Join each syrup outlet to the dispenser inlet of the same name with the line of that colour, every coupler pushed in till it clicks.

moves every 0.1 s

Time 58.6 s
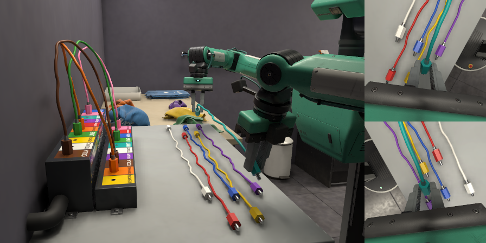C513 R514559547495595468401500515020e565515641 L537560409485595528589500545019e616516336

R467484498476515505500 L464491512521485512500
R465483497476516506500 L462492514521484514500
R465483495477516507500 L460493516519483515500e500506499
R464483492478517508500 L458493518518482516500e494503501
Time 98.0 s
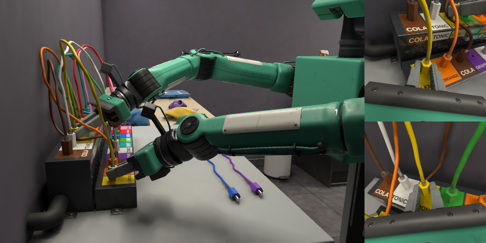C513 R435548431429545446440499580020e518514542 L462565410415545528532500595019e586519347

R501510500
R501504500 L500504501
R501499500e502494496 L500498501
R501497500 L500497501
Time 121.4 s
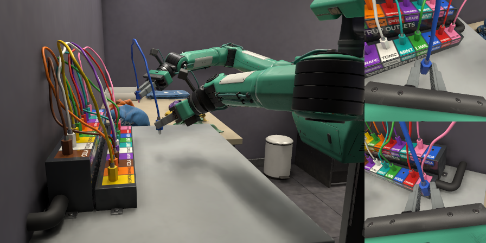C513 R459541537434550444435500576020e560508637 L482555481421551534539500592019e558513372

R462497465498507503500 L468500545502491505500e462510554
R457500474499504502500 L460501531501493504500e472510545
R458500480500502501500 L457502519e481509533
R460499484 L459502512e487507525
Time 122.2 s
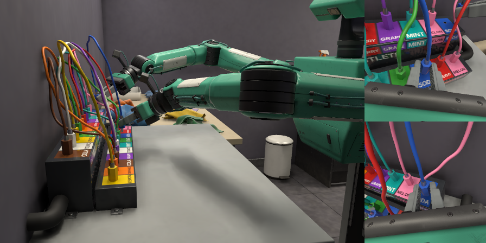C513 R425542520430548446439500579020e535505610 L450558496416547528531500595019e542519400

R486500487 L488503501
R493500490 L493501501
R498499495
L501499500
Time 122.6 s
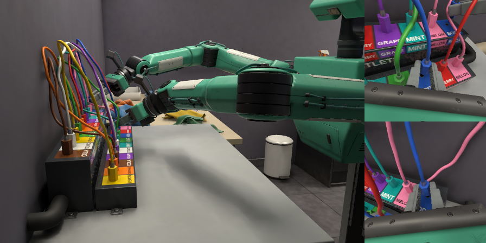C513 R421542517430547447439500580020e532506605 L447559497416547528532500595019e541520402

R501499499
hold
L501499499
hold
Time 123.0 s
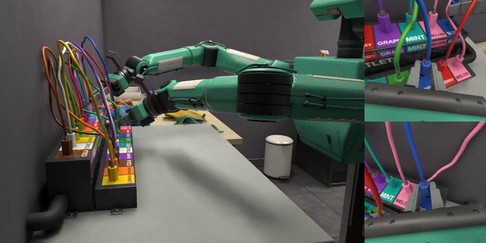C513 R421543517430547447439500580020e532506605 L447559497416547528532500595019e541520402

L501499498
hold
hold
hold
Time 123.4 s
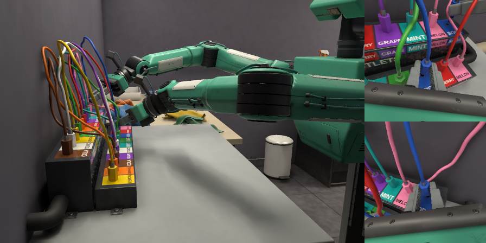C513 R421543517430547447439500580020e532506605 L447559496416547528532500595019e541520402

R502498499
R502499499
R501501499 L502501498
R501503498 L502503498
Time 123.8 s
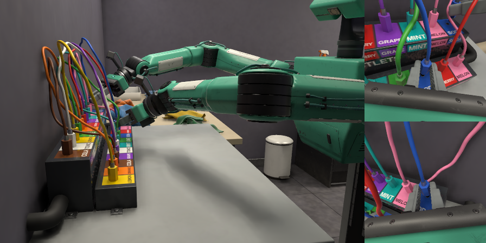C513 R421543517430547447439500580020e532506605 L448560496416547528532500595019e541520402

R501505498 L501505498
R501507499 L501507499
R502510499 L501510499
R502511499 L502512500
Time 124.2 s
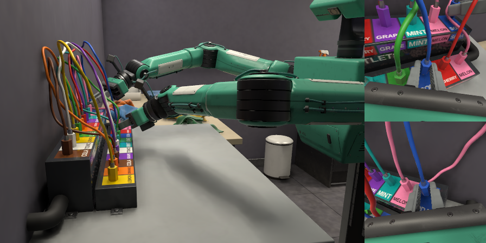C513 R421546517429547447439500580020e531507605 L447563496416546528532500595019e541523402

R502514499 L502514499
R502514499 L502514499e499506502
R502513499 Le499502503
R502509499e497503496 L501508499
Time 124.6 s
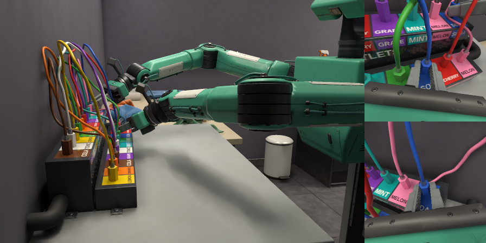C513 R421548517429545446440500580020e531508605 L447565496415545528532500595019e541525402

R502501499e499498497 L501501499
R502496499 L501497499
L502496499
R502495499
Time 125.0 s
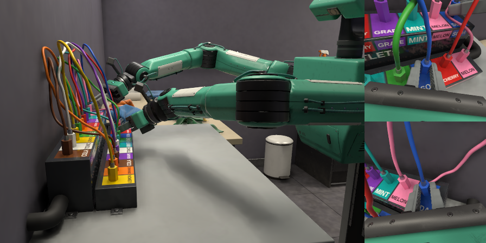C513 R421548517430547447439500579020e531507605 L447565496416547528532500595019e541523402

hold
hold
R503498499 L502498499
hold
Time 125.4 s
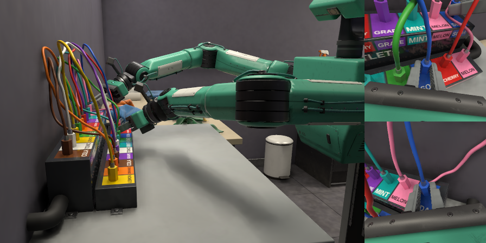C513 R421548517430547447439500580020e531507605 L447565496416547528532500595019e541523402

R503498499500500500500
hold
hold
R502498499500500501500
hold
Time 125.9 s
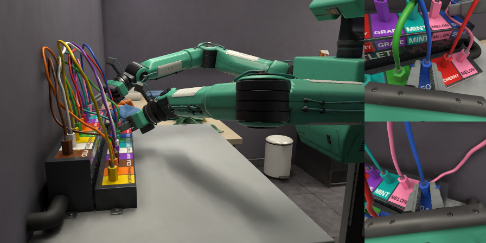C513 R421548517430548447439500580020e531507605 L447565496416547528532500595019e541523402

hold
R502498499500500500514 L502498499500500500515
R502498499500500500510 L502498499500500500510
hold
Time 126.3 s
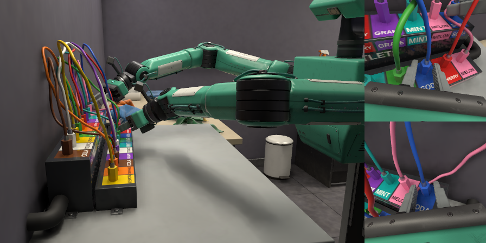C513 R421548517430547447439500580030e531507605 L447564496416547528532500595029e541523402

R502501499
hold
hold
hold
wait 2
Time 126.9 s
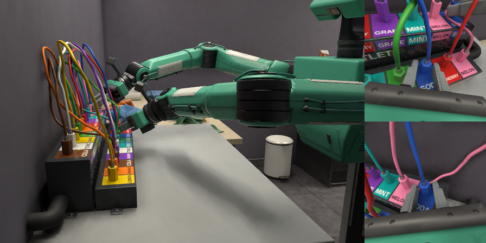C513 R421548517430547447439500580029e531507605 L447564496416547528532500595029e541523402

R511493508 L510495496
R522488517 L519491493
R536484521 L526487491
R546485519 L528487492
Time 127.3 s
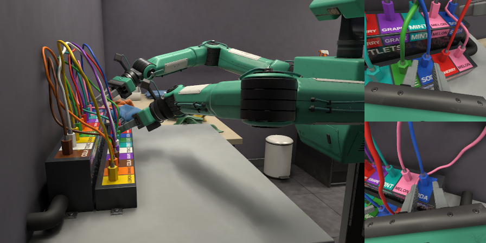C513 R429544523430547447440500580030e537505613 L454561494416547528532500595029e543522397

R550490517e529495533 L528488491e507491483
R551495517500500500500e529500533 L528487490e509490484
R550498518e530506533 L530486489e511491481
R549499521e532510532 L533486487e512491480
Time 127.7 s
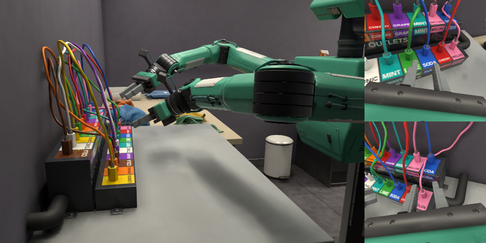C513 R451541531429547447440500580030e552505629 L466556490416547528532500595029e547517389

R545495527e536512532 L537486483e514491477
R540490531e538513531 L539486479e518491473
R531488531 L536488479e518492474
R522488527 L530491481e516494478
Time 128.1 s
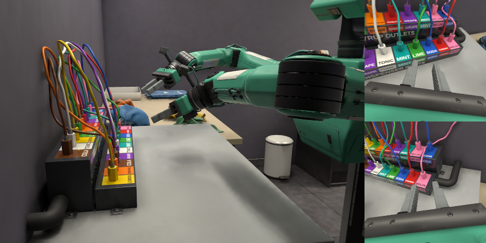C513 R468538544429547447440500580030e568510642 L482550482416547528532500595029e554513378

R513491521 L521494485e512498484
R507493515 L514496489e509498489
R504496507 L508498494e505498494
hold
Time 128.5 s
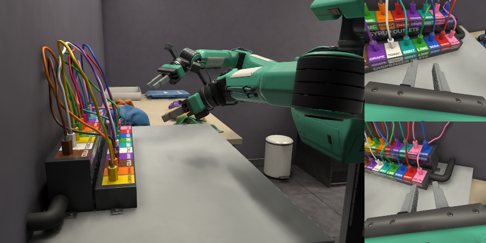C513 R472536551430547447439500580030e575514646 L489549477416547528532500595029e558512373

L501499499
hold
hold
hold
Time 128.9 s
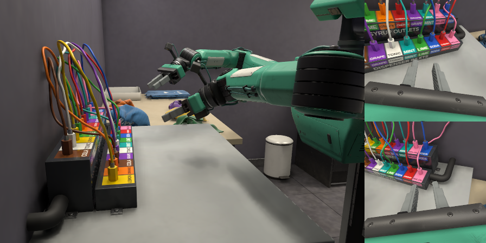C513 R472536551430547447439500580030e575514646 L489549477416547528532500595029e558512373

hold
hold
hold
hold
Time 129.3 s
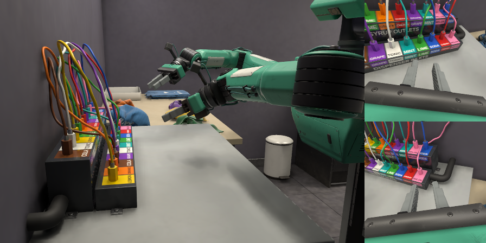C513 R472535551430547447439500580030e575514646 L489549477416547528532500595029e558512373

done
